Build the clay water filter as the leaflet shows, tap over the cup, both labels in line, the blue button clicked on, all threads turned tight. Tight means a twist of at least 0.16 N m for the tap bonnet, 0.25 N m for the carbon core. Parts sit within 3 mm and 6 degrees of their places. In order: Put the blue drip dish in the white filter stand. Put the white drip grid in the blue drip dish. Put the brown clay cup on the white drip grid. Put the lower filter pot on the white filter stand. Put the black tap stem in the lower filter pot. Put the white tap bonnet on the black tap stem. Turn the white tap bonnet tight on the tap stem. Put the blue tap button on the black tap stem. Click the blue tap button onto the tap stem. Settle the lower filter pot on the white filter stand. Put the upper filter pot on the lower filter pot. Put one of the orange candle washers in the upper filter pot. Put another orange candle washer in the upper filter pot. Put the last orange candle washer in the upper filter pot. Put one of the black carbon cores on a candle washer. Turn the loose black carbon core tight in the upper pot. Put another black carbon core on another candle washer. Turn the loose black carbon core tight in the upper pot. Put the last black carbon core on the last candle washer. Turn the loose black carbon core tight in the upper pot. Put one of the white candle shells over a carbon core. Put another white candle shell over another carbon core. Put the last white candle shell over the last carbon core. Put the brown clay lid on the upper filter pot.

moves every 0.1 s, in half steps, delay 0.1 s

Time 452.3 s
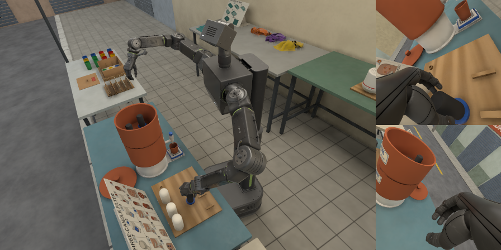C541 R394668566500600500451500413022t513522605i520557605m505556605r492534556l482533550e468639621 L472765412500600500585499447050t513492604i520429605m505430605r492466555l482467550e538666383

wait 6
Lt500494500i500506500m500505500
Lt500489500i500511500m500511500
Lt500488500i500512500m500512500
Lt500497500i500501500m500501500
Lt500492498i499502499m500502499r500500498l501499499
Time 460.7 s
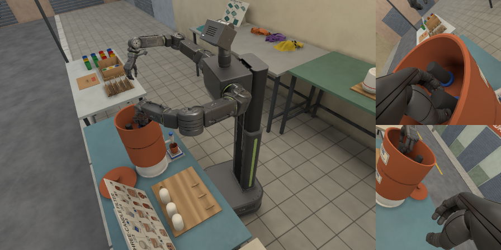C541 R395667566500600500451500413022t513522605i520557605m505556605r492534556l482533550e468639621 L420692474501600498553498415029t514480604i521439605m505439604r491464547l482465543e487636407

L500500500504630500500t499488497i499506499m500507498e436546573
L502500501504588500500t500498500i500501500m500501500
L504500500503530499500t500501500i500499500m500499500
L504500500500458500500t499501500i500498500m500498500e521486473
L506500499500402500500t499501500i500498500m500497500
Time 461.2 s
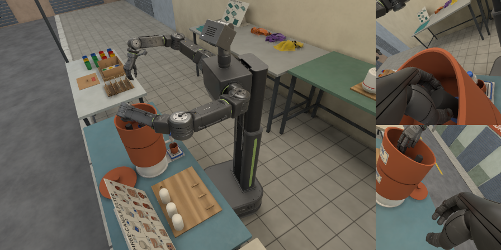C541 R394668566500600500451500413022t513522605i520557605m505556605r492534556l482533550e468639621 L420692474500600500480500402031t515482605i521438605m505438604r491464547l482465543e477646417

L506498499500370500500t499502500i500497500m500497500e560436441
L507496500502364501500t499506500i500496500m500496500r500500501l500501502
L505494503503370502500t499505500i499497500m500498501r500501503
L504496505503378502500r501503504l501502505e527368536
L503498502503384502500m500499501r500501505l500501502e514376561
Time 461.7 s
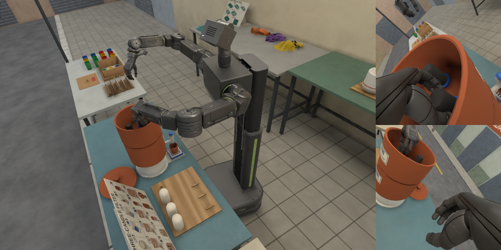C541 R395667566500600500451500413022t513522605i520557605m505556605r492534556l482533550e468639622 L420692474501600499558498418041t514487605i521434605m505434604r491465548l481465544e487633408

L504498500502386501500i500499500l501502503e500420557
L503498499502382501500t499498500i500501500m500501500r500500504l500501503e485462550
L501496498501372503500t500491499i500504500m500504499r500500502
L498496499501380503500t499496500m500504500r500500502
L500496500499414502500t500496500i500505500m500505500
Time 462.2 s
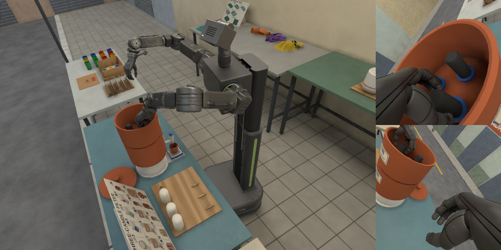C541 R394668566500600500451500413022t513522605i520557605m505556605r492534556l482533550e468639621 L420692475501600500599499490039t513486604i520435605m505434605r492466554l482468549e487616419

L500496500499472502500t500497500i500505500m500504500e488494523
L503498499500542500500m500505500
L505500496500596500500t501495499i500501500m500502499
L508500495500622500500t501487497i499504499m500505498r500500498l501499498e528536428
L505498496502626501500t500481495i499508498m500509497e522554431
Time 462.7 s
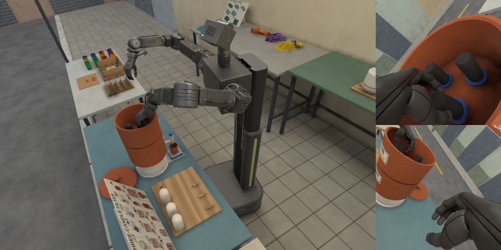C541 R394668567500600500451500413022t513522605i520557605m505556605r492534556l482533550e468639621 L420692475501600500600499501031t514483604i520440605m505438606r492466555l482467550e486616420

L502498497501624503500t499482495i499510498m500511497r500500497
L499498497503622502500t498483495i499512497m500513496l501500498
L500498496503626502500t499482495r500500498
L500498496504632500500i499510498m500511497r500500498l500500498
L500498496504640500500t498481495r500500498l500500498
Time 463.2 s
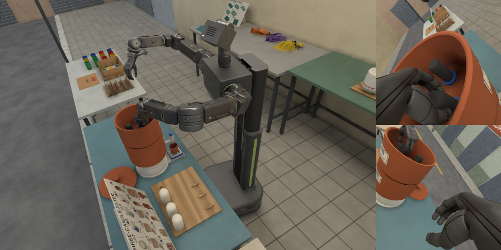C541 R395668566500600500451500413022t513522605i520557605m505556605r492534556l482533550e468639621 L420692475501600498556498417028t515481604i520441605m505439605r492466552l483467547e486637408

L502498497504644500500i498509498m500510497e433574562
L501498498504618500500t499491498i499504499m500505499e444536567
L501498498504576500500t500501500i500501500m500501500r500500501l500500501
L503498499503506499500t500501500i500499500m500499500
L503498499501438498500t499502500i500499500m500498500e529480464
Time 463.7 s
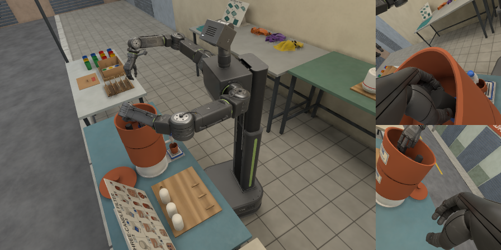C541 R394668566500600500451500413022t513522605i520557605m505556605r492534556l482533550e468639621 L420692474500600500481500402030t516481604i521440605m506439606r492466550l482467545e478646416

L504498498500390500500t498502500i500498500m500498500
L506498499502366501500t499503500i500497500m500497500e558428449
L506496501503364502500t499505500i499495500m500496500r500500502l500500501
L505496503504372500500t498504500i499495500
L503496502504380500500i499497500l500500501e523364550
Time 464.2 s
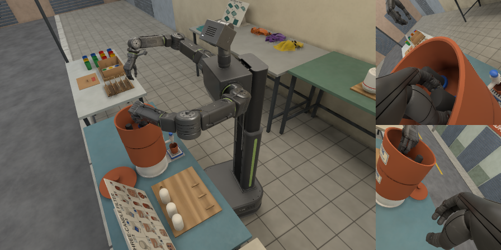C541 R394668566500600500451500413022t513522605i520557605m505556605r492534556l482533550e468639621 L420692474500600498547498412038t515486604i521435605m506435606r492466552l482467546e486636408

L504498500503386499500r500500502l500500501e509384565
L504498500502386501500t499499500i500501500m500501500r500500503l501501503e496432556
L503496499500380500500t500497500r500500502
L498496499499370502500t500490499i500505500m500505499r500499500l501500501
L497496498501388503500t500495500i500505500m500506500r499500500l500500501
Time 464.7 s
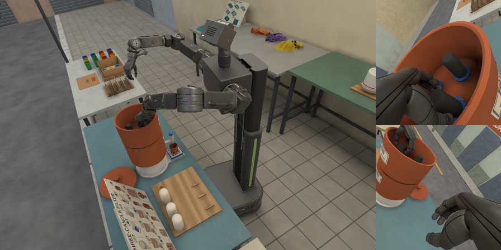C541 R394668567500600500451500413022t513522605i520557605m505556605r492534556l482533550e468639621 L421692475502600500597498477041t513487604i520433606m506434606r492466555l482468549e488616418

L500496500500426504500t500496500i500505500r500500501
Lt500502501i500506500m500505500r500500501
L503498499t501496499i500502499m500502499
Lt502487498i499505499m499505498r500500498l500499498
Lt502484497i499505499m499506498l501500498
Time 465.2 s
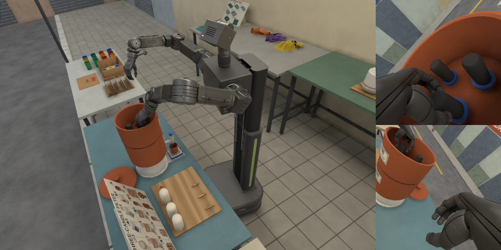C541 R394668567500600500451500413022t513522605i520557605m505556605r492534556l482533550e468639621 L420692475500600501596500527032t512484605i520439606m506439606r492466556l482468550e484614426

Lr500500497
Lt501485497i499508499m500508498l501500498
L502498497500510500500t501483496i499509498m500509497r500500498
L502500497500550500500t501485496i499508498r500500498l500500498
L504500498500592500500r500500498l500500498e525522438
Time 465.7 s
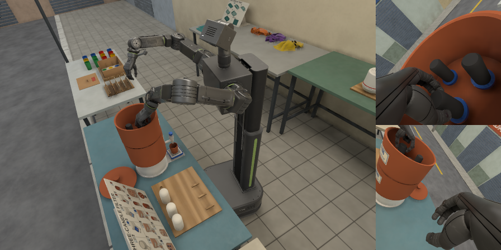C541 R394668567500600500451500413022t513522605i520557605m505556605r492534556l482533550e468639621 L420692475500600500597500524029t513482605i520440605m505439605r492466552l483467547e485614424

L505500496500620500500m500507498r500500498
L505498496500626500500t501481495i500508498m500509497r500500498l500500498
L501498498502624501500t500480494i499510498m500510497r500500498e509600421
L501498498503622502500i499511498m500511497r500500498l500499498e495638429
L500498496503624502500t500479494r500499498
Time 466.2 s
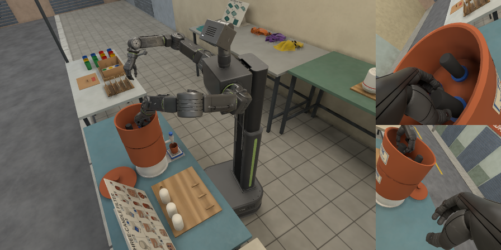C541 R394668566500600500451500413022t513522605i520557605m505556605r492534556l482533550e468639621 L420692475502600499588498453029t513481604i520440605m505439605r492466550l482467545e489622413

L501498494503632502500i499509498
L502498497503640502500
L502500497504644500500e436568561
L503500499506626499500t499489498i499506499m500506499e436530576
L503498499503584499500t500499500i500501500m500501500
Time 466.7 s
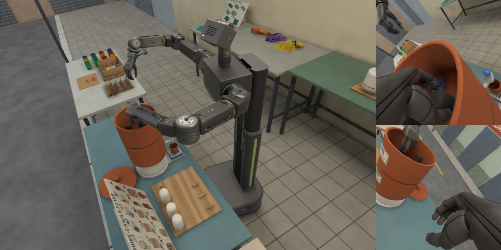C541 R394668567500600500451500413022t513522605i520557605m505556605r492534556l482533550e468639621 L420692474500600499513499401029t514481604i520439605m505439605r492465548l482466543e482646410

L503498499501520498500t500501500i500499500m500499500e486484522
L504500498498450499500t499502500i500499500
L506498499498398499500t499502500i500498500m500498500
L506498499499368502500t500502500i500498500m500497500e561432444
L504496500502362501500t499505500i500495500m500494500r500500502l500500501
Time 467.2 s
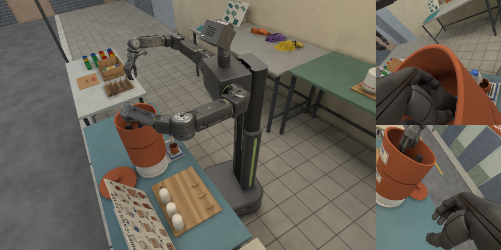C541 R394668566500600500451500413022t513522605i520557605m505556605r492534556l482533550e468639621 L420692474501600499514498401034t514484605i520437606m505437606r492465548l482466543e483640410

L505496503503368502500m500496500r500501503l500501504e541372509
L504496505503376502500
L506496501502384501500r500500505e514366575
L506498499502386501500i499500500r500500504e500422561
L503498499502384501500t499497500i499502500m500502500r500500504l500500503e483472546
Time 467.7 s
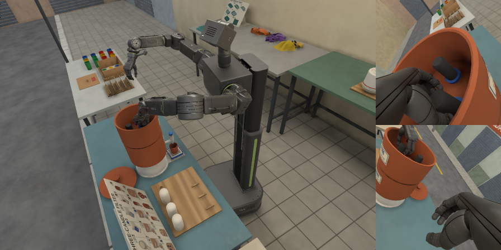C541 R394668566500600500451500413022t513522605i520557605m505556605r492534556l482533550e468639621 L420692475501600499583499445043t513488605i520432606m505432606r492466552l482467547e489618415

L498498499501374503500t500490499i499505499m500505499r500500501l500500502
L497496498500384504500t499496500i500505500r500500501l500500502
L500496500498418503500t500496500i500505500m500506500
L502496501499478502500t500502500i501504500m500505500
L504498500500548500500i500505500m500505500e513512468
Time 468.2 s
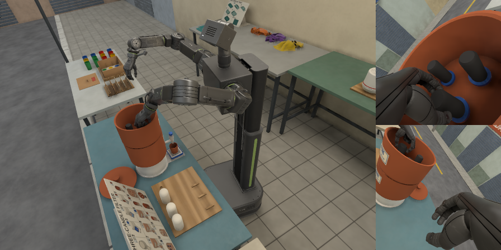C541 R394668566500600500451500413022t513522605i520557605m505556605r492534556l482533550e468639621 L420692474500600500598500521034t512484605i520437605m505437605r492466555l482467549e485613426

L506500499501600498500t501493499i500503499m500502499e524542423
L508500495501624498500t501486498i499505499m500505498r500500498l501500498
L507500497502628501500t502479495i499509498m500508497
L502498497502626504500i499511497m500511496r500500497e507596429
L501498498502624504500t500482495i499514497m500513496l501500498
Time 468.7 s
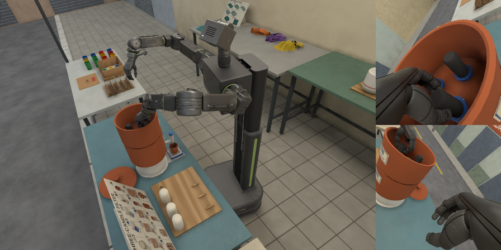C541 R394668566500600500451500413022t513522605i520557605m505556605r492534556l482533550e468639621 L420692474502600499593498463030t514481604i520439605m505438605r492466554l482467548e488620414

L502498497503628502500i499513497r500500498
L502498497503636499500t500481495m500511497r500500498l500500498
L502498497503642499500i498511497r500500498l500500498e442594539
L502498497504642500500t499483496i498510498m500509497e434562567
L504498498504610500500t499493499i499504499m500504499l501500500
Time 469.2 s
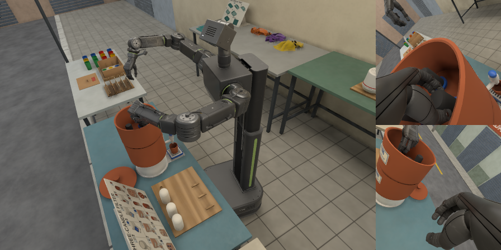C541 R394668566500600500451500413022t513522605i520557605m505556605r492534556l482533550e468639621 L420692474501600498526498403029t514481604i520440605m505439605r492466551l483467546e483643409

L504498498t500501500i501500500m500500499r500500501l500500501
L504498498500492500500t500501500i501499500m500499500e504490498
L504500498498428499500t500502500i500499500m500498500l500500501e535472458
L504498498498382499500t499502500i500498500m500498500
L506498499500364500500t500504500i500496500m500496500e560426450
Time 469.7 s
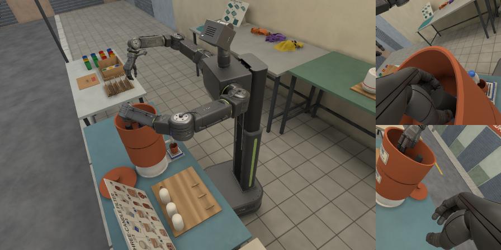C541 R394668566500600500451500413022t513522605i520557605m505556605r492534556l482533550e468639621 L420692474500600500494500400033t514483605i521438605m505437605r492467551l482467546e479645414

L504496500501364503500t499505500i499495500m500496500r500500502l500500501
L505496503502374504500l500500502
L503496502503382502500i499498500l500500502
L504498500502386501500t499501500r499500502l500500502e506402555
L504498500502386501500t499498500i500502500m500502500r499500502l500500502e490446550
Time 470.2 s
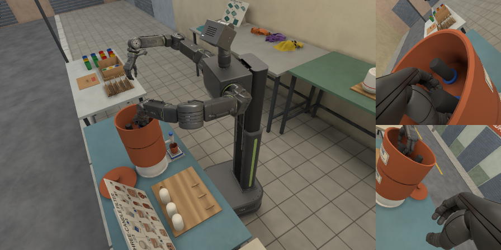C541 R394668566500600500451500413022t513522605i520557605m505556605r492534556l482533550e468639621 L420692474501600499577499436043t513488605i520432605m505433605r492467553l482467548e489625411

L503498499501378503500t500495500
L498496499501370503500t500499500i500501500m500501500
L498496499500396504500t500495500i500505500m500505500
L500496500499434502500t500495500i500505500m500505500
Li500505500m500505500
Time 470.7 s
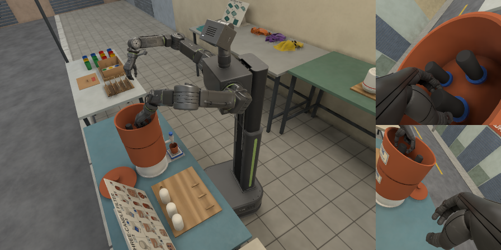C541 R394668566500600500451500413022t513522605i520557605m505556605r492534556l482533550e468639621 L420692474501600501599499516038t513486605i520435606m505435605r491467555l482467550e485616422

L504498498t500500499i500503500
Lt501493498i500503499m500503498
Lt501485496i499507498m500507497r500500498l500500498
Lt502478495i499509498m500510497
Li499509498r500500497l501500498
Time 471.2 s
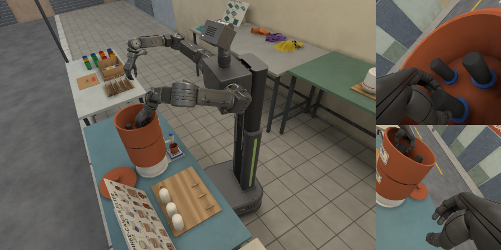C541 R394668566500600500451500413022t513522605i520557605m505556605r492534556l482533550e468639621 L420692474501600500596499528030t513483604i520440605m505439605r491467555l482467549e483616425

Li499510498m500510497l501499498
L503498499500502500500r500500498
L503500499500538500500r500500498l500500498e512504477
L503500499500582500500r500500498l500500498
L503500499502616501500e532526430
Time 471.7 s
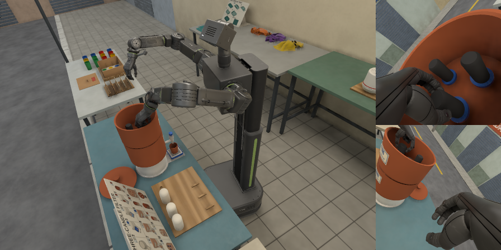C541 R394668566500600500451500413022t513522605i520557605m505556605r492534556l482533550e468639621 L420692475501600500599499510029t513481604i520440605m505440605r492467551l482467546e485616422

L506500499502626501500r500500498l500499498
L504498498502626501500e516568432
L503498499501622503500
L503498499503622502500r500499499l500499499
L504498498503628502500
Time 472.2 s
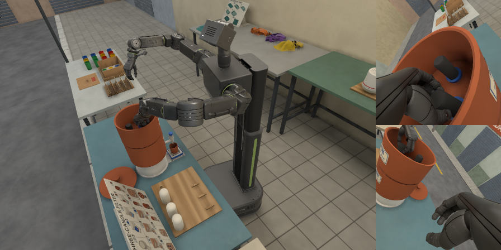C541 R394668566500600500451500413022t513522605i520557605m505556605r492534556l482533550e468639621 L420692474501600499576498435029t513481604i520440605m505440605r492467549l482466544e489625410

L502498497502636501500
L504498498502644501500e439584549
L504498498504636500500t500486496i499508498m500507498r500499499e434550572
L506498499504598500500t500496499i500502499m500502499r500500499
L506498499503544502500t500501500i500499500m500499500r500501500
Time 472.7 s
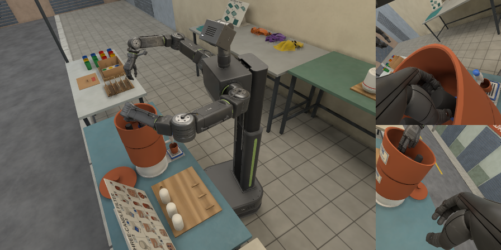C541 R394668567500600500451500413022t513522605i520557605m505556605r492534556l482533550e468639622 L420692474501600500485500401030t514482604i520439605m505439605r492465548l482465543e478646416

L506498499499470502500t500501500i500499500m500499500r500501501
L506498499499412502500t499502500i500498500m500498500e543466449
L504498498499374502500t500502500i500498500m500498500
L504498498502362501500t500506500i500495500m500495500r500500501l500500501
L503498502503366502500t499505500m500495500r500500503l500502502e544394490
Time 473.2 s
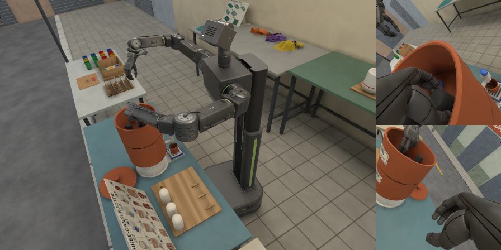C541 R395667566500600500451500413022t513522605i520557605m505556605r492534556l482533550e468639621 L420692474500600498537498407037t514485604i520435605m505435605r492466549l482465543e485639408

L503496502503376502500m500497500r500501503l501502505
L505496503503384502500r500499504l500501503e516378550
L504496500502388501500r500499503e501422548
L504498500502388501500t500497500i500503500m500503500r500499504l500500503
L500498500501378503500t500495500i499502500m500502500
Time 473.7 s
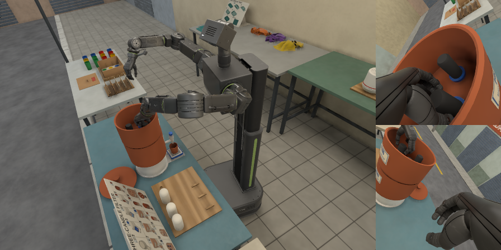C541 R394668567500600500451500413022t513522605i520557605m505556605r492534556l482533550e468639621 L420692474501600499592499460043t513489604i520433605m505432605r492466553l482466547e489620413

L498498499501374503500t500490499i499504500m500504499r499500500l501500501
L500496500501404503500t500496500i500504500m500504500r500500501l501500501
L502496501499452502500t500496500i500505500m500505500
L503498499499524502500t501501500i500505500
L504500498500582500500t501501500i500504500m500505500e526518448
